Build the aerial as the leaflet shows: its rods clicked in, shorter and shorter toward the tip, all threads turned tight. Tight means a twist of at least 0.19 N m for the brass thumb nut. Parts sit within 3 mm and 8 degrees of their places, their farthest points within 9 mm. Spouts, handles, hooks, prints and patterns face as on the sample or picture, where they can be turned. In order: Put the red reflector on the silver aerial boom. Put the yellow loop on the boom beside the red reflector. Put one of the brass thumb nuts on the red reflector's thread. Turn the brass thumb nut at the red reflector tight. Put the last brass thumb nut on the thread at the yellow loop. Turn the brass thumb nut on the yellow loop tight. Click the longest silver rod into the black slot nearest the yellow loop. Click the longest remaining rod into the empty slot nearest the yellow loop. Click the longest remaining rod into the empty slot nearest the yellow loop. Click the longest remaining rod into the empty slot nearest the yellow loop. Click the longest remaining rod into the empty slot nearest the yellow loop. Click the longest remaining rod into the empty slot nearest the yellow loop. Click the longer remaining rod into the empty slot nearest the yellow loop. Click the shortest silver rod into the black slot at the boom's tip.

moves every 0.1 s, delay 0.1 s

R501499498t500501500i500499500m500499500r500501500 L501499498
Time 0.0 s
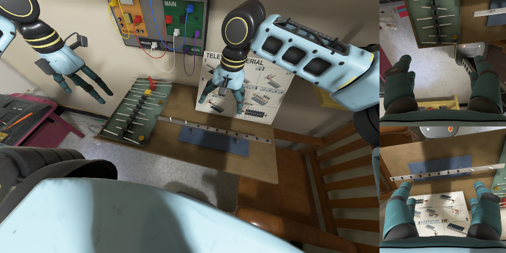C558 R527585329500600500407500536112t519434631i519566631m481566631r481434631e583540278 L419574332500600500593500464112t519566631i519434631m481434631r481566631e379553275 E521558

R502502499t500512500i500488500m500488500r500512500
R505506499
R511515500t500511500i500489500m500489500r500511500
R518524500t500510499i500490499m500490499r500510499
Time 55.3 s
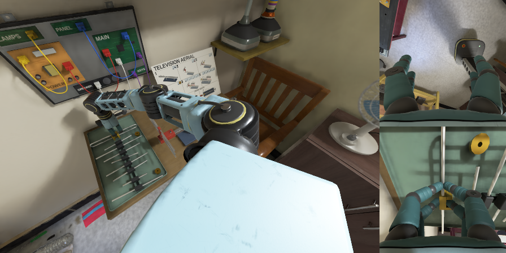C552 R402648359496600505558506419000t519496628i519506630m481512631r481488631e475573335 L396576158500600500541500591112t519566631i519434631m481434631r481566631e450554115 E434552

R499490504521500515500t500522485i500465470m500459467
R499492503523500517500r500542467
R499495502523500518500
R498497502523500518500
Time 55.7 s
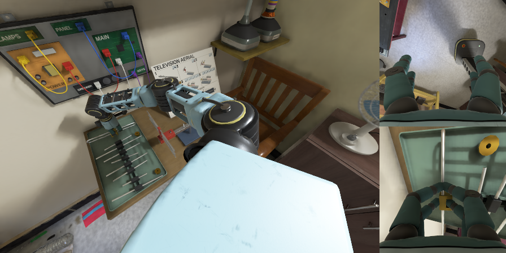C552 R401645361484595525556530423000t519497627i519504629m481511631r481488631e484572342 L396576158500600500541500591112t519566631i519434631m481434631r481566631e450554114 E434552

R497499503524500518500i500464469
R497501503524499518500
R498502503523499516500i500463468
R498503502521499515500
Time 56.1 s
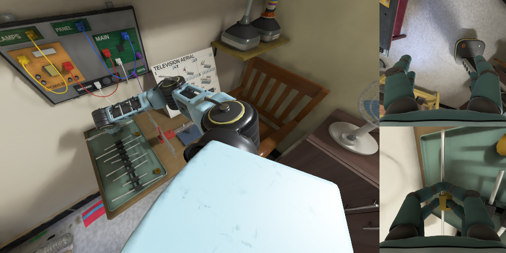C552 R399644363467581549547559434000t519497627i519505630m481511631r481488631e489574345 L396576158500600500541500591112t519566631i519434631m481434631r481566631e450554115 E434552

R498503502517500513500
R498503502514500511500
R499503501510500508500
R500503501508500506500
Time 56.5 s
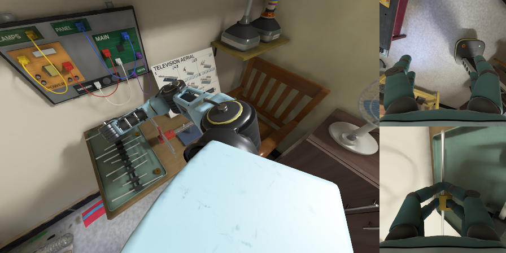C552 R398645364457564564538577449000t519497627i519505630m481511631r481488631e490577344 L396576158500600500541500591112t519566631i519434631m481434631r481566631e450554115 E434552

hold
hold
hold
hold
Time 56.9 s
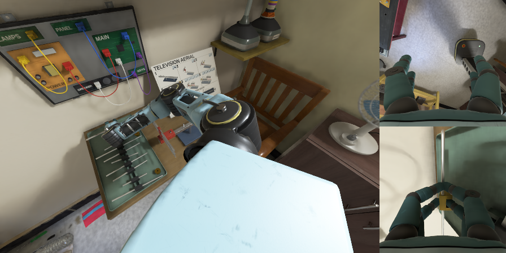C552 R398645364454557568534582454000t519497627i519505630m481511631r481488631e490579343 L396576158500600500541500591112t519566631i519434631m481434631r481566631e450554115 E434552

hold
R500503501502502500500
R499506501505504500500
R498508501506505500500
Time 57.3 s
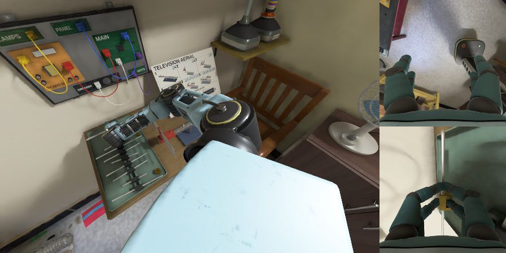C552 R398646365454556569533583455000t519497627i519505630m481511631r481488631e489580343 L396576158500600500541500591112t519566631i519434631m481434631r481566631e450554115 E434552

R498508500507505500500
R499507500
R500506499
hold
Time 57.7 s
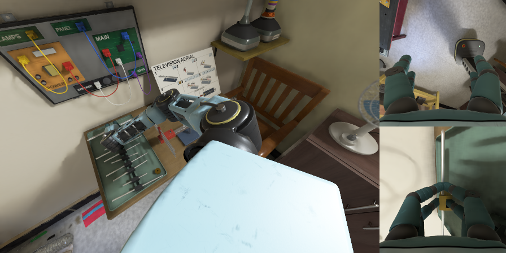C552 R397648365458552574531585459000t519497627i519505630m481511631r481488631e486582339 L396576158500600500541500591112t519566631i519434631m481434631r481566631e450554115 E434552

hold
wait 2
R501500501
Rt500517490i500470478m500466478r500534478
Rt500506497i500489494m500487494r500513494
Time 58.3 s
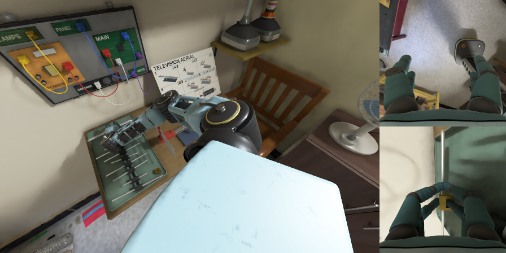C552 R397649365458551575531586459000t519497627i519505630m481511631r481488631e485583338 L396576158500600500541500591112t519566631i519434631m481434631r481566631e450554115 E434552

Rt500499500i500501500m500501500r500499500
Rt500497500i500503500m500503500r500497500
Rt500494500i500505500m500505500r500495500
Rt500489502i500511501m500508500r500493500
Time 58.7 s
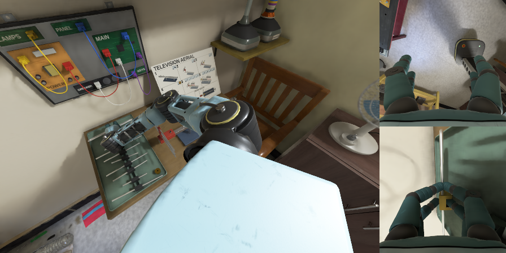C552 R397649365458551575531586459000t519496627i519506630m481514631r481486631e485583338 L396576158500600500541500591112t519566631i519434631m481434631r481566631e450554115 E434552

Rt500489503i500510501
Rt500491503i500508501m500504500r500497500
Ri500505501
Rt500497501r500501500
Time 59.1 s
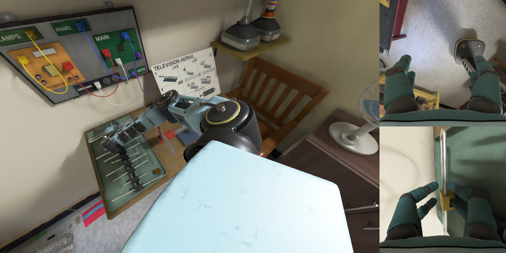C552 R397649365458551575531586459017t519484630i519517631m481521631r481480631e485583338 L396576158500600500541500591112t519566631i519434631m481434631r481566631e450554115 E434552

hold
hold
R502499500497500498500
R502499499494500495500
R502499499491500494500
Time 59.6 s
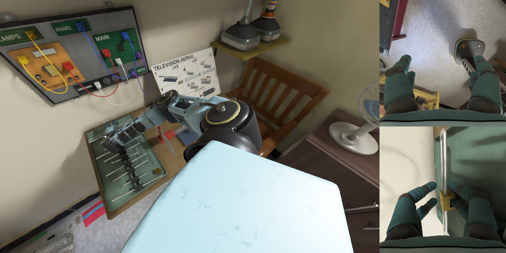C552 R397649365458552575532585458022t519481631i519519631m481521631r481480631e485583338 L396576158500600500541500591112t519566631i519434631m481434631r481566631e450554115 E434552

R502499498490500493500
R503499497490500493500
R503499497490500492500
R504499496490500492500
